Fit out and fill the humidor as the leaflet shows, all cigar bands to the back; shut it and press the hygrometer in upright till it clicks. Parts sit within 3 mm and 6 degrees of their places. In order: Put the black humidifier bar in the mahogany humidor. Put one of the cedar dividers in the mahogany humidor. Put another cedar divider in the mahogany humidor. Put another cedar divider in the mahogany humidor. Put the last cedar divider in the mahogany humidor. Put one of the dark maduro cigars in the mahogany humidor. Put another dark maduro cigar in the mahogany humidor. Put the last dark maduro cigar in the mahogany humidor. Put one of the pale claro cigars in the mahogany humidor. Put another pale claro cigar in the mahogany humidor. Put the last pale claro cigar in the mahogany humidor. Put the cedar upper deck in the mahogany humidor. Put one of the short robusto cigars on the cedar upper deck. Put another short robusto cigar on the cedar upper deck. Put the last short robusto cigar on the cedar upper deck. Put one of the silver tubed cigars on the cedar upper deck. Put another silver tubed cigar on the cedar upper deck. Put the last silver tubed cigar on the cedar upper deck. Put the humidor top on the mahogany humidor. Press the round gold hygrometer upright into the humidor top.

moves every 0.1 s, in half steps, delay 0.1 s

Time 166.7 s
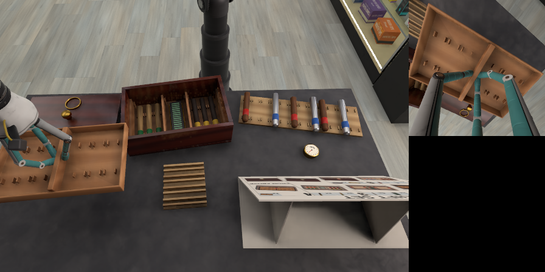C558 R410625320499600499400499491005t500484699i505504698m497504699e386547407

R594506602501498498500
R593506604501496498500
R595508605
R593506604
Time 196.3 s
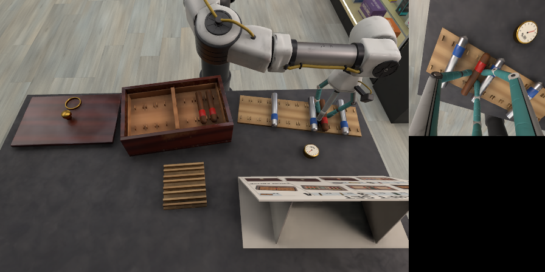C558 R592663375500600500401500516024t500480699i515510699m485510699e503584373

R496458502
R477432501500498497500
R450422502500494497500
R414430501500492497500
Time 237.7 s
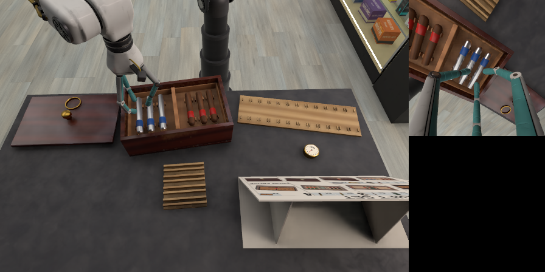C558 R449636368497600499401497485036t500475700i521512700m479512700e381540419

R576494514502500494500
R545496509
hold
hold
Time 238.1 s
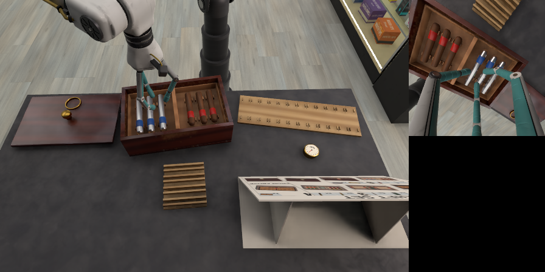C558 R461635370500600500401500485035t500476700i521512700m479512700e384545411

hold
R498482503500502500500
R488468504t500498500i501500500m499501500e490492522
R452466506500504500500e473476557
R413480510500504500500t500498500i502501500m499501500
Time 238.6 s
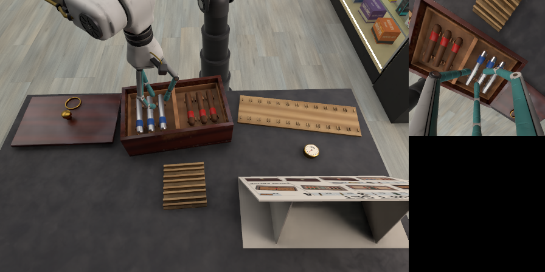C558 R460632369500600500401500486037t500475700i521512700m478512700e383544413

R380496511500506500500
R367510512500506500500t500499500i502501500m499501500
R363516512500506500500
R363518512500506500500t500498500i501501500m498501500e481460604
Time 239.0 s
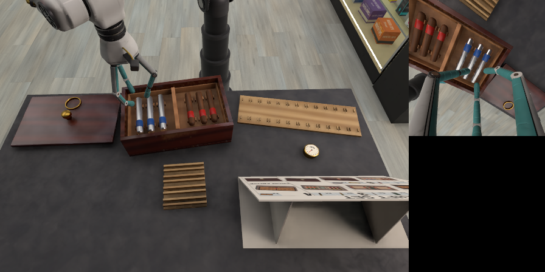C558 R443632371500600500401500489040t500474700i523513700m478513700e378537427

R363518512500506500500t500499500e485472595
R363516512500506500500t500499500i501501500e489478585
R364516510499506502500e494486569
R364518510499506502500t500499500m499500500e496492558
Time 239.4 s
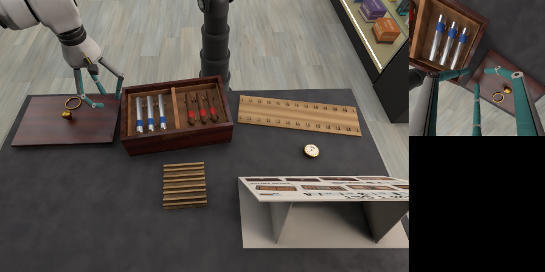C558 R420635372501600500400501492043t500472700i524514700m476514700e375531443

R366520511499506502500i501500500e496498551
R366522511t500499500e497506539
R371528510500506500500m499501500e495512531
R382538508e495520514
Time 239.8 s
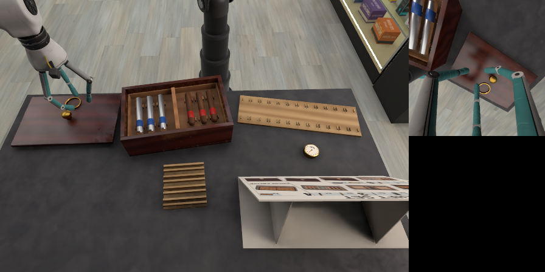C558 R397639374501600500400501495045t500471700i525514700m475514700e375530453

R418546506499504502500e494526501
R456548504e495524489
R489534502499502502500e497516483
Re499510484
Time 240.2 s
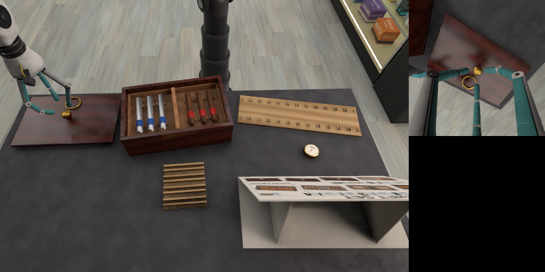C558 R381646375501600500400501498046t500471700i525514700m474515700e374533455

hold
hold
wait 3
R503498500
R504498498
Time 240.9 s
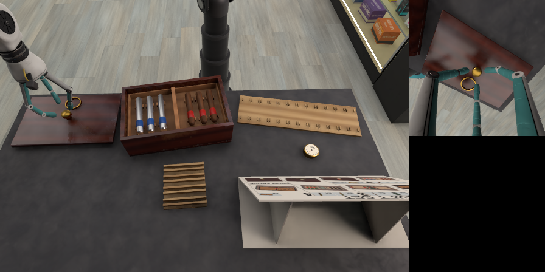C558 R381648375500600500400500498046t500471700i525514700m474515700e374533454

hold
hold
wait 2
R502504501
R500514503
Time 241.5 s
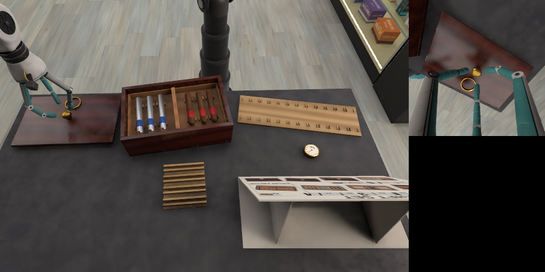C558 R381648374500600500400500498046t500471700i525514700m474515700e374533454

R501528506
R501540506500500503500
R502546504
R502546501
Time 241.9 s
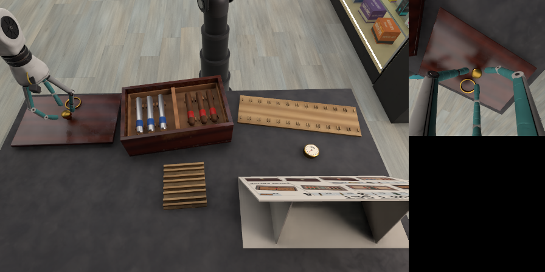C558 R380654375500600500400500498046t500471700i525514700m474515700e374534452

R503536500
R503522500
R503510502
hold
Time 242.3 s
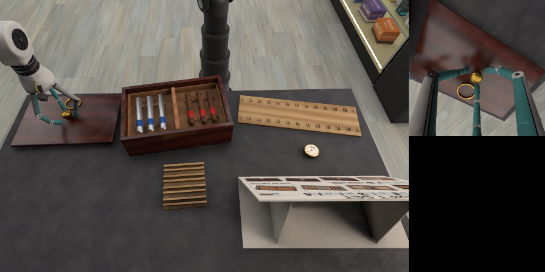C558 R380659375499600500400499498046t500471700i525514700m474515700e374536449

hold
Rt500503500i497498500m503498500
Rt500506500i495497500m505497500
Ri495497500
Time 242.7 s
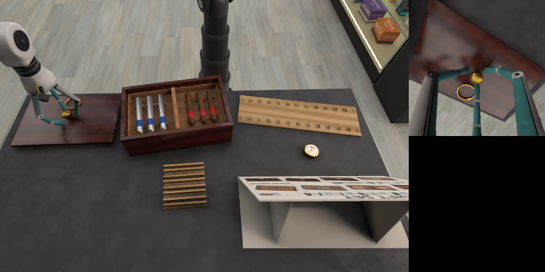C558 R380660375499600500400499498042t500473700i524513700m476514700e374536449

Rt500506500i495497500m505497500
Rt500506500i495497500m505497500
Rt500506500i495497500m505497500
Rt500506500i495497500m505497500
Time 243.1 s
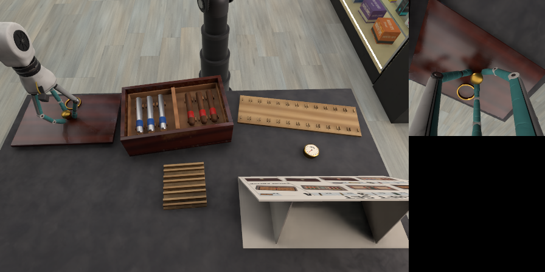C558 R380660375499600500400499498027t500481700i517510700m482510700e374536449

Rt500506500i495497500m505497500
Rt500501500i495497500m505497500
Rt500502499i498499499m501499499
Rt500511496i488493495m512493495
Rt500521492i477487489m522487490
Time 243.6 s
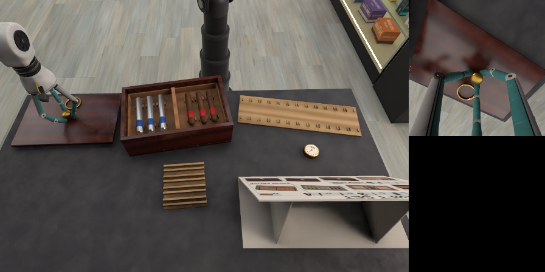C558 R380660375499600500400499498019t500483700i513507700m486508700e374536449

Rt500527489i469482484m531482485
R503494500
hold
Rt500523491i472482486
hold
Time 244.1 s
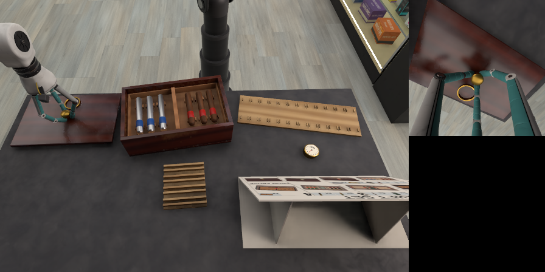C558 R380660375499600500400499498013t500487698i510507699m488507699e374536449

hold
hold
hold
R503492502
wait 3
R503474502
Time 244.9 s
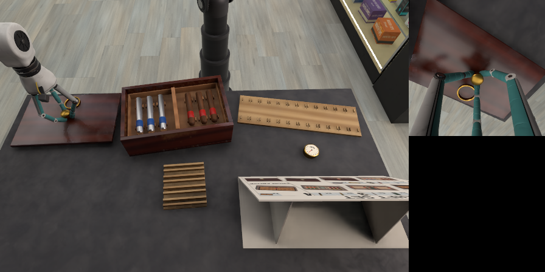C558 R380660375499600500400499498013t500487698i511507699m488507699e374536449

R503450502e499498519
R503414502498498499500
R506386502500496500500
R522368500500494500500
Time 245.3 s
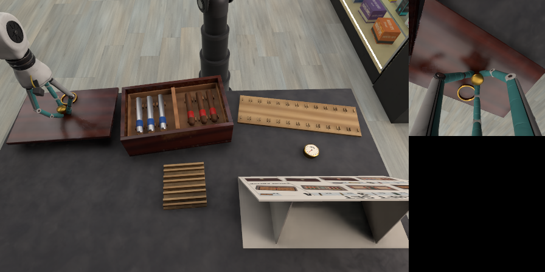C558 R380650375499600500400499497013t500488698i511507699m488507699e374533454

R546370500500494500500e507466525
R582400501500494500500e506476509
R613434503500494500500e504488488
R634468503e502496465
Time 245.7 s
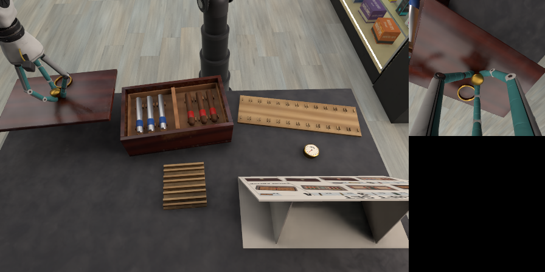C558 R389633375499600500400499494013t500488698i511507699m489508699e375528458

R643484502501494498500
R644492503
R644494503501494498500
R644496503t500522492i472482485m529481485e502518423
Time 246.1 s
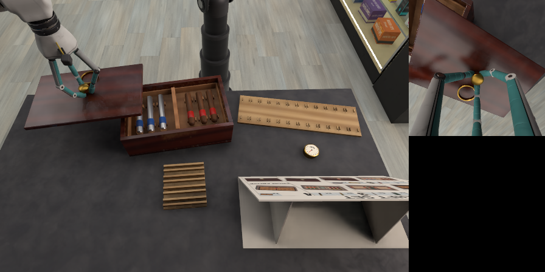C558 R414631376499600500400499491013t500488698i511507699m489507699e376527450

R647496502500496500500e505528413
R644496503501496498500e507540405
R644494503501494498500
R641494503
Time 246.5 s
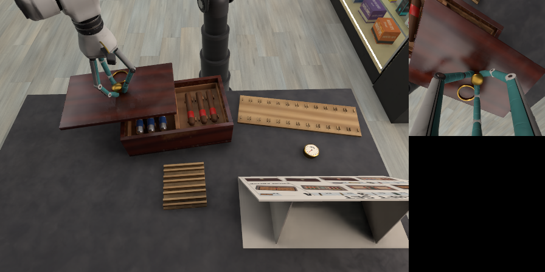C558 R438631376500600500401500488013t500488698i511507699m488507699e377532434

R639494504498494499500
R614494504498496499500
R587494505
R548494504
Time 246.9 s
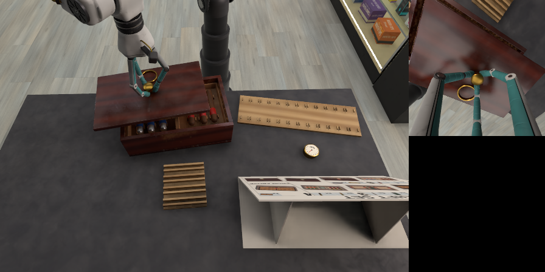C558 R457631376500600500401500486013t500488698i511506699m489507699e380539419

hold
R507494505
hold
hold
hold
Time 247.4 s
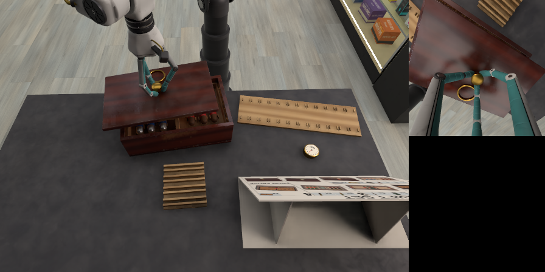C558 R461631376500600500401500486013t500488698i511506699m489507699e383542414

hold
hold
R499496504
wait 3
R512496501502500504500
R522496496503500507500
